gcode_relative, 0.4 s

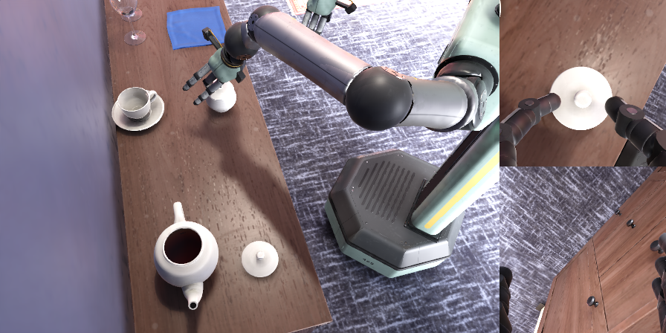R 484 37 910, 0 0 -100, 0 100 0, 126, tips 0 -75 145, 23 74 147, 0 74 147, -23 74 147. L 624 352 921, 44 -20 -88, -34 -94 4, 40, tips 0 30 145, 23 -94 136, 0 -28 147, -23 -92 138. Camera 177 952 1697, 26 -44 -86, -86 -51 1

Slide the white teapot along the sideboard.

T2 G91 G1 X-16.9 Y29.6 Z22.1 A-7.6 B2.9 C13.0 S75.1
T2 M100 (thumb) 0.0 13.6 0.1
T2 M100 (index) 0.0 -4.3 -3.1
T2 M100 (middle) 0.0 -13.5 0.1
T2 M100 (ring) 0.0 1.2 1.2
